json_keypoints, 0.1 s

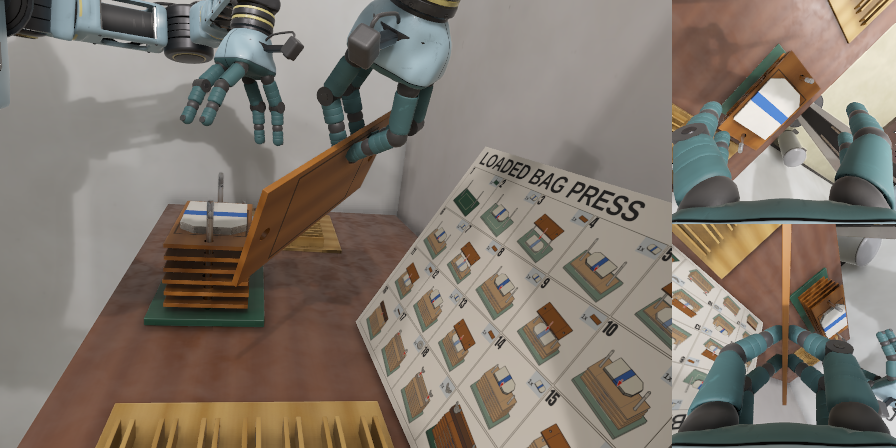R 581 -155 281, -21 43 -88, -82 41 40, 0, tips 19 -6 130, 19 9 131, -19 8 131, -19 -6 130. L 436 83 257, -9 -22 -97, -62 -75 23, 112, tips 19 72 128, 19 -71 128, -19 -71 128, -19 72 128. Base. Camera 517 -639 333, 10 96 -27, 99 -7 10
{"right": {"points": [606.2, -206.6, 386.9, 588.9, -159.6, 277.4, 572.5, -151.4, 285.3], "thumb": [18.9, -5.6, 129.9], "index": [18.6, 8.9, 130.7], "middle": [-18.6, 8.4, 130.5], "ring": [-18.6, -6.2, 130.2]}, "left": {"points": [446.6, 109.2, 373.9, 395.0, 33.6, 272.1, 476.2, 133.0, 242.4], "thumb": [19.0, 71.9, 128.2], "index": [18.6, -71.5, 127.7], "middle": [-18.6, -71.3, 128.3], "ring": [-18.6, 71.7, 128.0]}, "base": [0.0, 0.0, 0.000]}

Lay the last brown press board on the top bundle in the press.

{"right": {"points": [594.0, -195.5, 377.4, 575.2, -133.0, 276.2, 561.4, -123.2, 286.8], "thumb": [18.9, 22.5, 110.8], "index": [18.6, -33.3, 94.2], "middle": [-18.6, -33.6, 94.1], "ring": [-18.6, 32.8, 96.2]}, "left": {"points": [451.5, 108.2, 376.2, 408.6, 22.2, 278.7, 473.2, 131.3, 243.0], "thumb": [18.9, 71.9, 128.2], "index": [18.6, -71.5, 128.3], "middle": [-18.6, -71.2, 128.1], "ring": [-18.6, 72.1, 128.3]}}
